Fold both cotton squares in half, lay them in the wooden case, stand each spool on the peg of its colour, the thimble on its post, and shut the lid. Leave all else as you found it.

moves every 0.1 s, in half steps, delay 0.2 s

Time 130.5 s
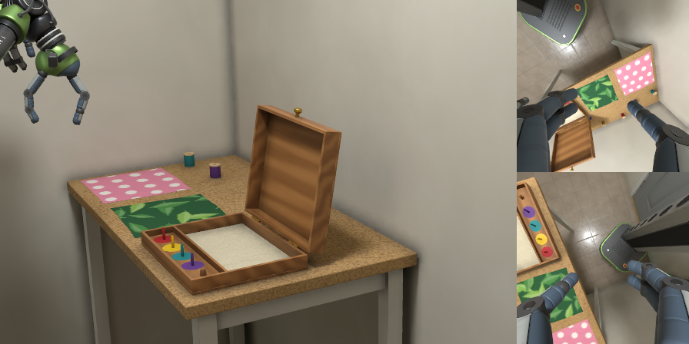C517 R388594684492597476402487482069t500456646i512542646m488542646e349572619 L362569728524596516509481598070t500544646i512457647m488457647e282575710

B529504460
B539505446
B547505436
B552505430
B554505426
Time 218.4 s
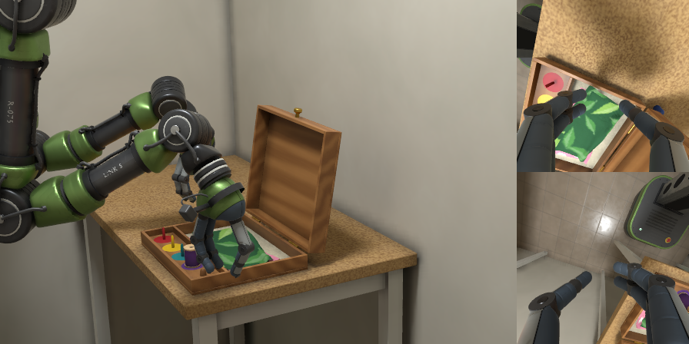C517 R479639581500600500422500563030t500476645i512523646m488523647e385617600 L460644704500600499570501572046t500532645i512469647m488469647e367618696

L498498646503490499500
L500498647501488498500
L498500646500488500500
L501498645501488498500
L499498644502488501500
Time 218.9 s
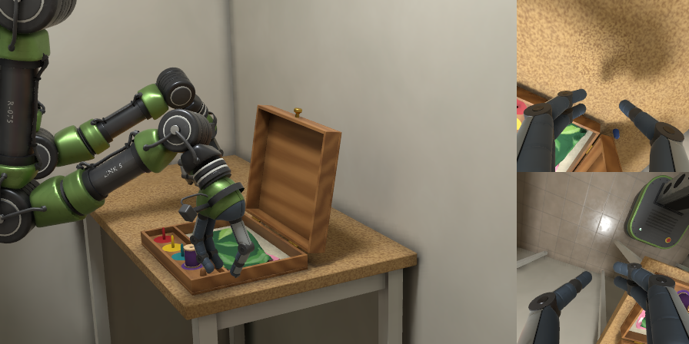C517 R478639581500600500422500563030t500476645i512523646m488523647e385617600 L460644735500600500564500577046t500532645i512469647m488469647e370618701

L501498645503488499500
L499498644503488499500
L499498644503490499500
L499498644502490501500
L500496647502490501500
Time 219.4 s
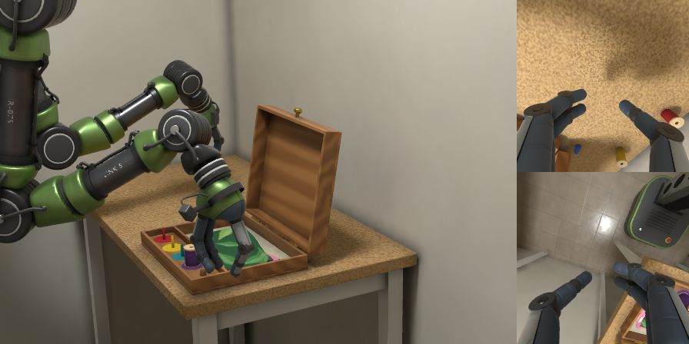C517 R478639581500600500422500563030t500476645i512523646m488523647e385617600 L460644766500600500557500582046t500532645i512469647m488469647e379615710

L501498645501488498500
L499496644501488498500
L499498644501488498500
L499496644503488499500
L499498644503490499500
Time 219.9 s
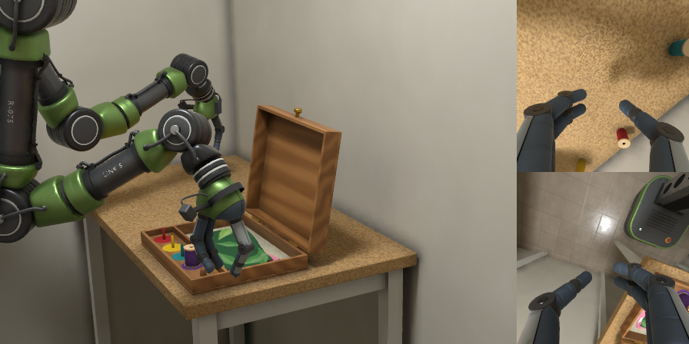C517 R478639581500600500422500563030t500476645i512523646m488523647e385617600 L460644796500600499550501586046t500532645i512469647m488469647e388608725

L499496640503490499500
L499496631501490498500
L501496606501492498500
L499496579503494499500
L500498543
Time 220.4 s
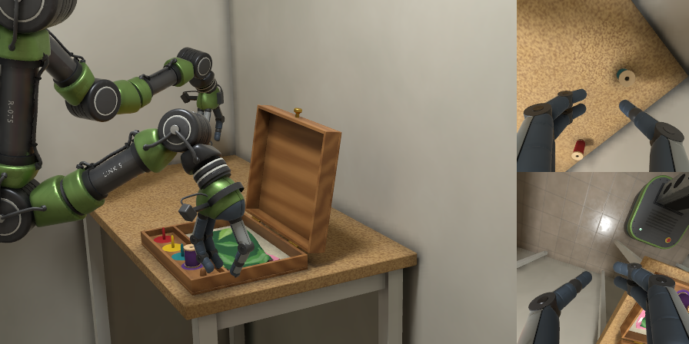C517 R478639581500600500422500563030t500476645i512523646m488523647e385617600 L460644826500600500544500590046t500532645i512469647m488469647e396595745

L500496518502498501500
hold
hold
L499498497
hold
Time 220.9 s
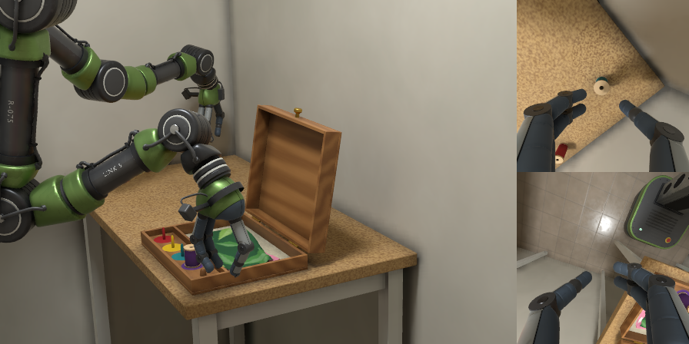C517 R478639581500600500422500563030t500476645i512523646m488523647e385617600 L460644837500600500541500591046t500532645i512469647m488469647e399587752

hold
hold
L500498496
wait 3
L497512496
L495530497
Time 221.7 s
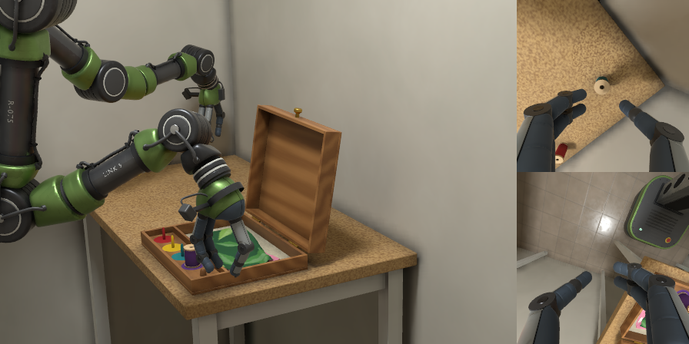C517 R478639581500600500422500563030t500476645i512523646m488523647e385617600 L460644837500600500541500591046t500532645i512469647m488469647e399588752

L492558498501498498500
L492574498t500496500i500505500m500504500
L494572499t500495500i500506500m500505500
L496558498m500505500
L498534499500500500500t500496499i500503499
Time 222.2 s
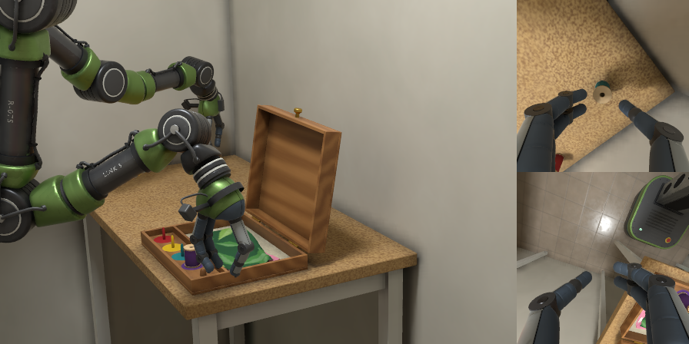C517 R478639581500600500422500563030t500476645i512523646m488523647e385617600 L459654836500600500540500592043t500530646i512471647m488470647e399588752

Lt500499500m500501500
hold
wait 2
Lt500495500i500504500m500505500
L499500497
Lt500495500m500505500
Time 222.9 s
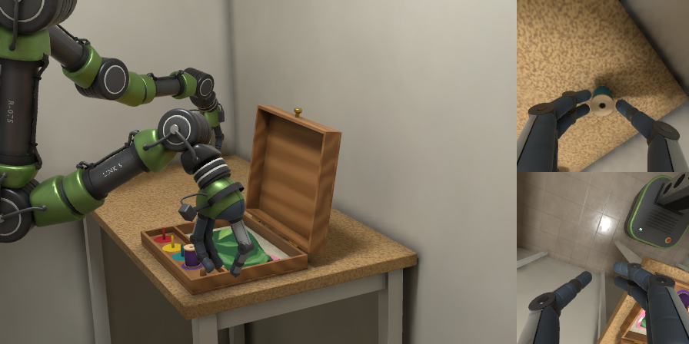C517 R478639581500600500422500563030t500476645i512523646m488523647e385617600 L459660837500600500540500592035t500527645i512475646m488474647e400586753

Lt500495500i500504500m500505500
Lt500501500i500499500m500505500
L498496499t500501500m500505500
L498480499t500496499i500502500m500501500
L497460496t500491498i500505499m500504498
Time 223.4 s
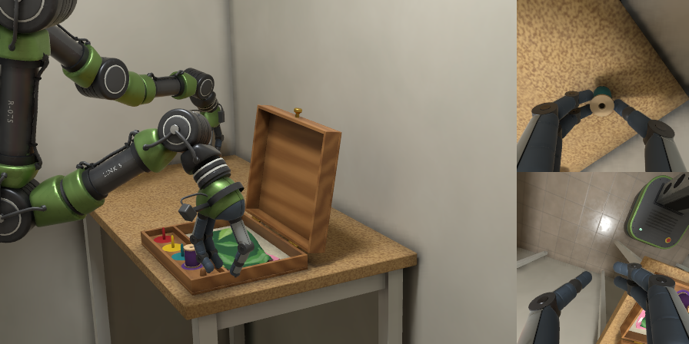C517 R478639581500600500422500563030t500476645i512523646m488523647e385617600 L459660837500600500540500592027t500523646i512478646m488481647e400586753

L497432485t500491497i500507498
L497414467500502500500t500492498i500508498m500505498
L497418433500506500500t500493498i500509498
L494438400500510500500t500492498i500510498m500505499
L492462374500512500500t500491497i500511497m500506498
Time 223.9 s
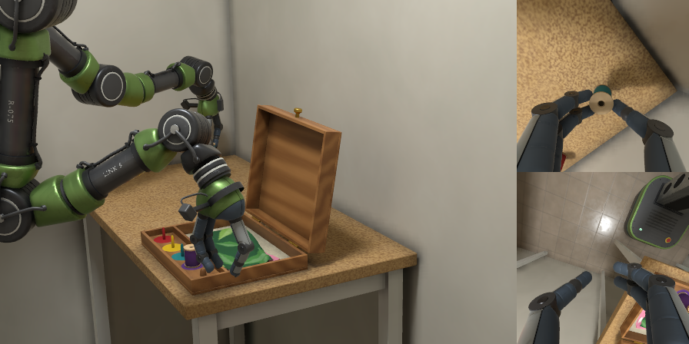C517 R478639581500600500422500563030t500476645i512523646m488523647e385617600 L459649834501600500541500591022t500520645i512478647m488483646e398590751

L493478363500512500500t500490497
L493490359499510502500
L493496359499510502500
L493498359497512501500
L493500359497512501500
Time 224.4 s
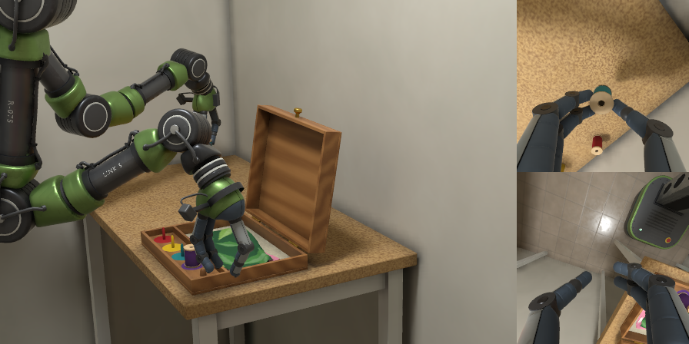C517 R478639581500600500422500563030t500476645i512523646m488523647e385617600 L458642808501600501547499588022t500520645i512478647m488484646e391604734

L493500359497512501500
L493500359500512500500
L493500359500512500500
L492500360500512500500
L492500360497512501500
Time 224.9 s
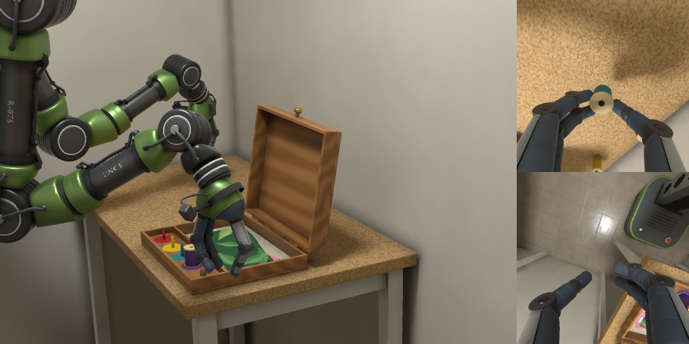C517 R478639581500600500422500563030t500476645i512523646m488523647e385617600 L457642779501600501555499584022t500519645i512478647m488484646e382613717

L492500360497512501500
L492500360497512501500
L492500360500512500500
L492498360500512500500
L492498360500512500500i500511496m500504499
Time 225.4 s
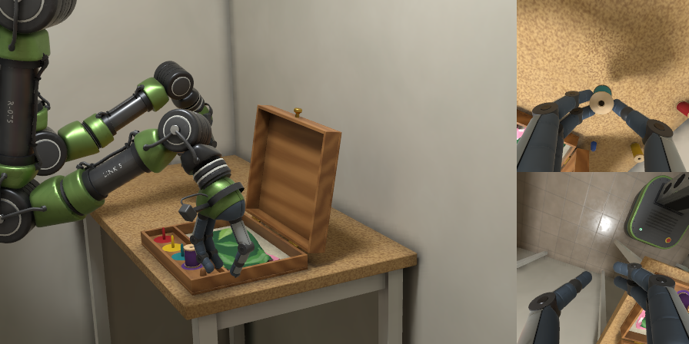C517 R478639581500600500422500563030t500476645i512523646m488523647e385617600 L456643749500600500562500579022t500519645i512478647m488484646e372617704

L492498360497510501500
L494500361497510501500
L491500362497512501500
L493500363498512499500
L491498362498512499500
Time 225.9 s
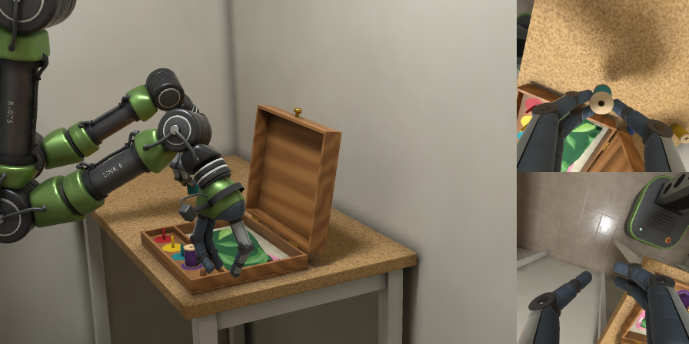C517 R478639581500600500422500563030t500476645i512523646m488523647e385617600 L455642720500600501568499573022t500519645i512478646m488483646e364618698

L492500360498512499500
L492498360499512502500
L492500360499512502500
L494498361497512501500
L493500363498512499500
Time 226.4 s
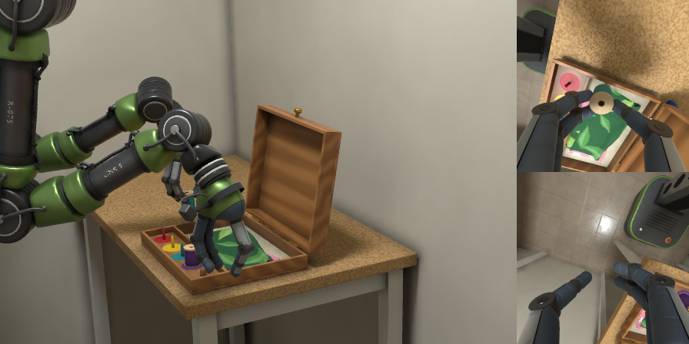C517 R478639581500600500422500563030t500476645i512523646m488523647e385617600 L454642691500600501574499567022t500519645i512478646m488483646e362619696

L493498367498510499500
L491498375500510500500
L493498397497508501500
L494498425497506501500
L495498457
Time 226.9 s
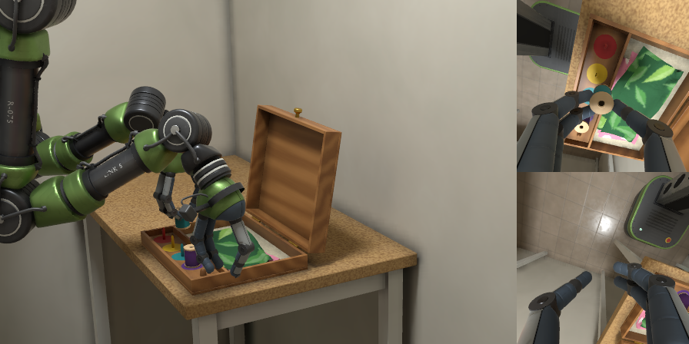C517 R479639581500600500422500563030t500476645i512523646m488523647e385617600 L453642663500600501579499561022t500519645i512478646m488483646e368618691

hold
hold
hold
hold
hold
hold
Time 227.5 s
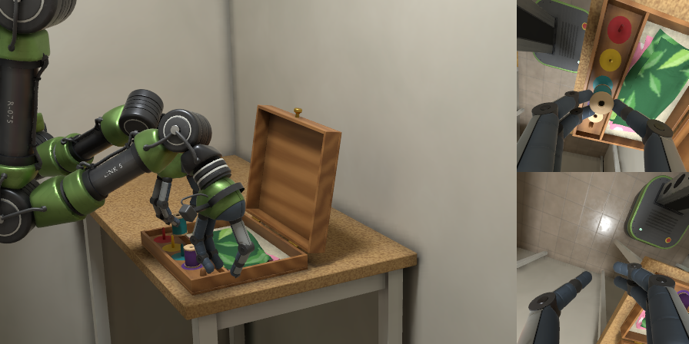C517 R479639581500600500422500563030t500476645i512523646m488523647e385617600 L453642655500600500580500559022t500519645i512478646m488483646e370617688

L498500504
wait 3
L499512497
L500524496i500512496m500504499
L500534496
L501534498
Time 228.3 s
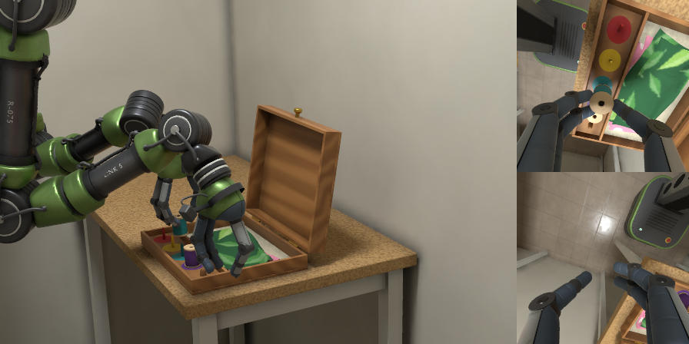C517 R479639581500600500422500563030t500476645i512523646m488523647e385617600 L453643656500600500580500559022t500519645i512478646m488483646e370617688

L498536499
L498536499
L497538501
L497534501t500493497i500509497m500503499
L497524501t500498499i500503499m500501500
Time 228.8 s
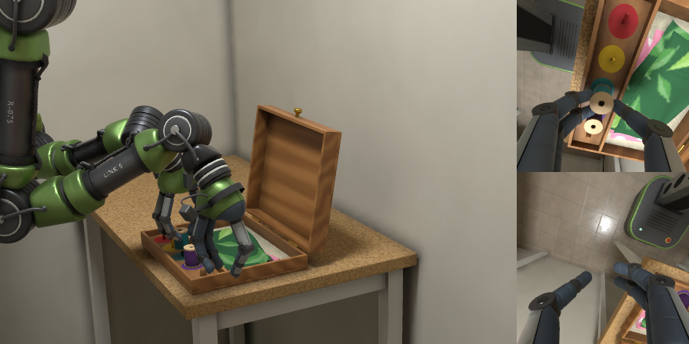C517 R479639581500600500422500563030t500476645i512523646m488523647e385617600 L454651655500600500580500559022t500519645i512478646m488483646e369618689

Lt500501500i500499500m500499500
Lt500502500i500498500m500498500
Lt500503500i500497500m500496500
Lt500504500i500496500m500495500
Lt500505500i500496500m500493500
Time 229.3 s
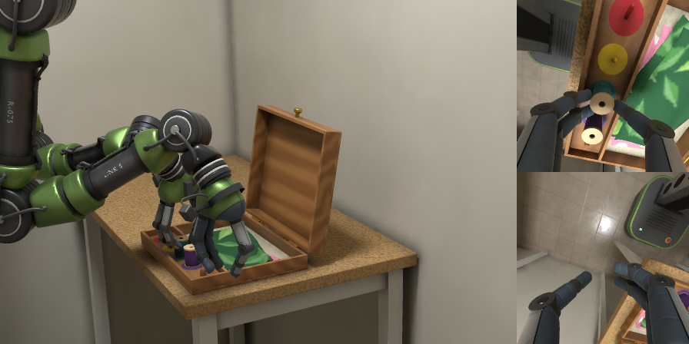C517 R479639581500600500422500563030t500476645i512523646m488523647e385617600 L454655655500600500580500559026t500522645i512476646m488482646e368618690

Li500499500m500494500
hold
hold
hold
hold
L499482502
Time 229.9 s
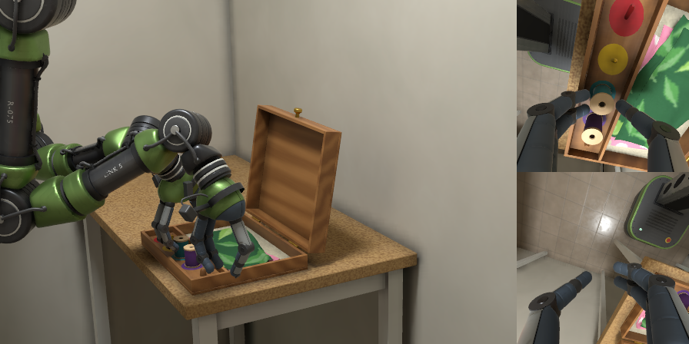C517 R479639581500600500422500563030t500476645i512523646m488523647e385617600 L454655655500600500580500559036t500527645i512474646m488474646e368618690

L497462505t500505500i500495500m500495500
L489440521
L477432544i500496500
L459448578
L446472607499500497500
L437492625
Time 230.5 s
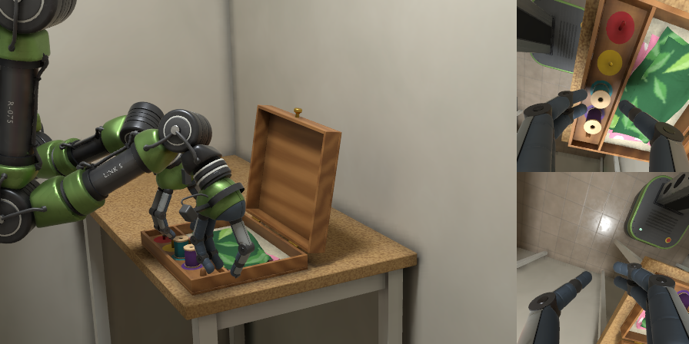C517 R479639581500600500422500563030t500476645i512523646m488523647e385617600 L452647658500600499580500559045t500532645i512469646m488470646e368618690

L436498631
L440498631
L451498632499500497500
L475498634
L505498633499500497500
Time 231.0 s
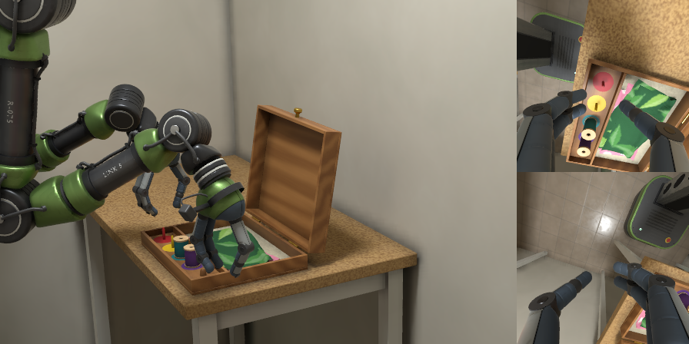C517 R478639581500600500422500563030t500476645i512523646m488523647e385617600 L441644682501600499580500559046t500532645i512469646m488469646e350619699

L544498623499500497500
L577500608
L605500589
L620500577499500497500
L628498567
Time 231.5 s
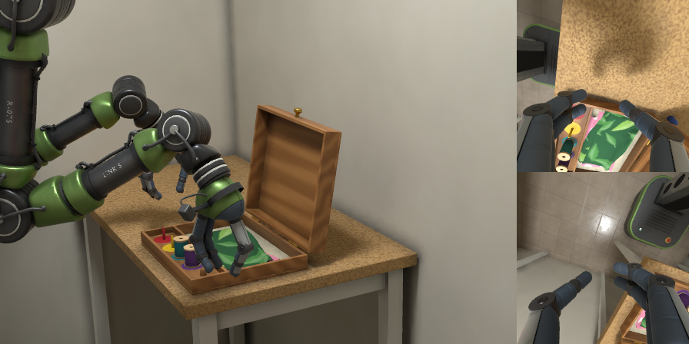C517 R478639581500600500422500563030t500476645i512523646m488523647e385617600 L443644709503600497581500559046t500532645i512469646m488469646e347618697

L628496562
L629496561500500496500
L628496562
L626498561
L628498562499500497500
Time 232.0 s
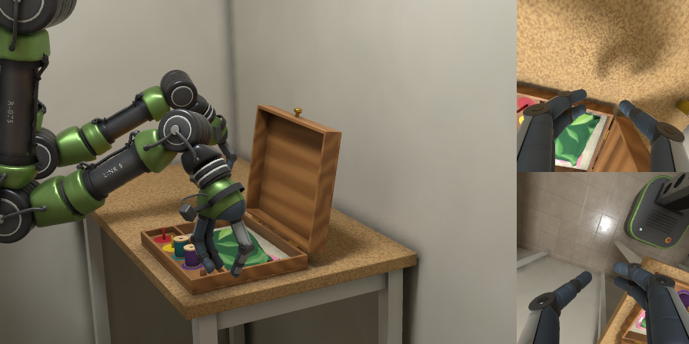C517 R479639581500600500422500563030t500476645i512523646m488523647e385617600 L469644724504600496581499559046t500532645i512469646m488469646e373617700

L629498561
L627496560497500496500
L623496558
L615496556500500496500
L593498547500500496500
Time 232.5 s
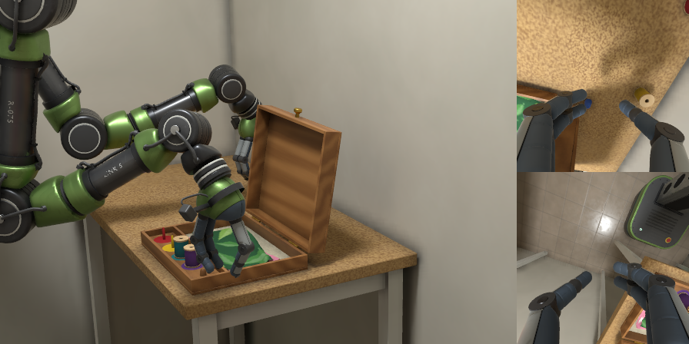C517 R479639581500600500422500563030t500476645i512523646m488523647e385617600 L496644737505600495581499559046t500532645i512469646m488469646e398608708

L568498534
L538498518
hold
hold
hold
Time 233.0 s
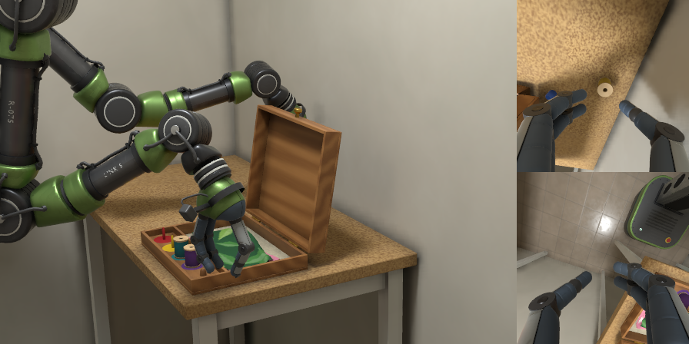C517 R479639581500600500422500563030t500476645i512523646m488523647e385617600 L515644746506600494581498559046t500532645i512469646m488469646e415596714

hold
L501514498
L501534498
L502560496
L503576495t500496500i500504500m500504500
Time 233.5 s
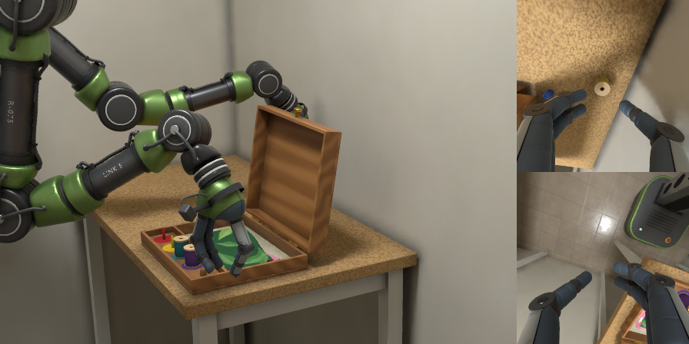C517 R478639581500600500422500563030t500476645i512523646m488523647e385617600 L516644747507600494581498559046t500532645i512469646m488469646e415596715

L503574495i500505500
L503560495t500495500m500504500
L501536498t500498500i500502500m500501500
Lt500494499i500504499m500504499
Lt500499500i500501500m500501500
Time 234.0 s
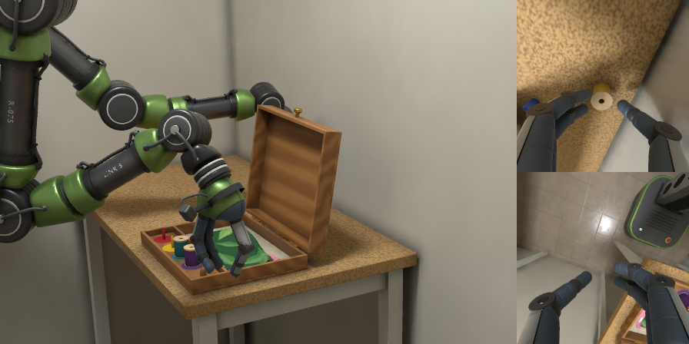C517 R479639581500600500422500563030t500476645i512523646m488523647e385617600 L517658746506600494581498559038t500528645i512473646m488473646e416595714

Lt500495499i500504499m500504499
Lt500502501i500499501m500500501
L498498499
hold
hold
hold
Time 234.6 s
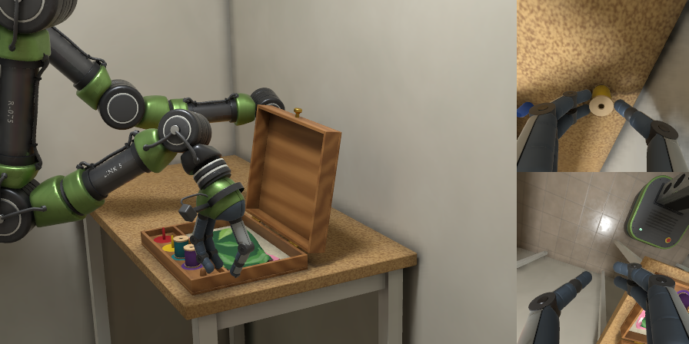C517 R478639581500600500422500563030t500476645i512523646m488523647e385617600 L517660746507600494581498559033t500526645i512475647m488475646e416595714

L499498497
hold
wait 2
Lt500495500i500505500m500504500
L496500500t500494500i500506500m500505500
Li500506500m500505500
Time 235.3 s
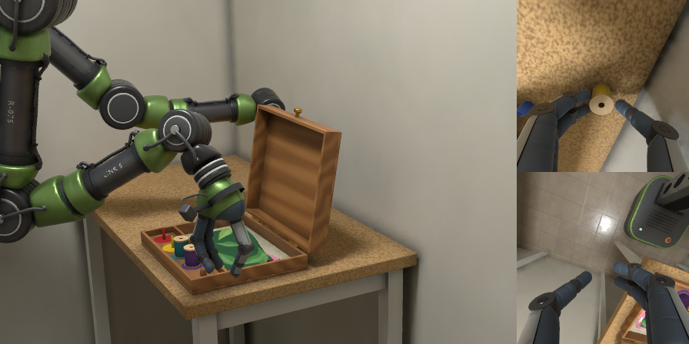C517 R479639581500600500422500563030t500476645i512523646m488523647e385617600 L517660745507600494581498559035t500527646i512475647m488475647e416595714

Lt500494500i500506500m500505500
Lt500500499i500501500m500505500
L497496501m500505500
L497480501t500500499i500501499m500505500
L495460502i500503499m500501500
